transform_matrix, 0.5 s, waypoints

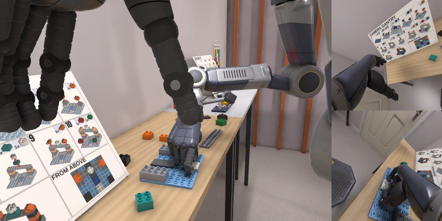R 325 -43 6, 0 0 -100, 14 99 0, 17, tips 17 23 107, 17 66 108, 7 45 63, -10 43 56, -22 41 51. L 349 311 259, 0 0 -100, -100 0 0, 96, tips 15 12 123, 21 -106 124, 4 -106 125, -13 -107 122, -28 -104 102. Base. Camera 276 452 296, 21 -94 -26, -98 -20 -5
right matrix: -0.991 0.137 -0.001 0.325 0.137 0.991 -0.004 -0.043 0.000 -0.004 -1.000 0.006; gripper: 0.017; thumb: 0.017 0.023 0.107; index: 0.017 0.066 0.108; middle: 0.007 0.045 0.063; ring: -0.010 0.043 0.056; little: -0.022 0.041 0.051
left matrix: 0.000 -1.000 -0.002 0.349 -1.000 0.000 -0.001 0.311 0.001 0.002 -1.000 0.259; gripper: 0.096; thumb: 0.015 0.012 0.123; index: 0.021 -0.106 0.124; middle: 0.004 -0.106 0.125; ring: -0.013 -0.107 0.122; little: -0.028 -0.104 0.102
base: 0.000 0.000 0.000

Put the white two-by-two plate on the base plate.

right matrix: -0.990 0.138 0.000 0.324 0.138 0.990 -0.005 -0.045 -0.001 -0.005 -1.000 0.008; thumb: 0.017 0.022 0.107; middle: 0.007 0.044 0.063; ring: -0.010 0.042 0.056
left matrix: -0.001 -1.000 -0.002 0.349 -1.000 0.001 -0.001 0.311 0.001 0.002 -1.000 0.260
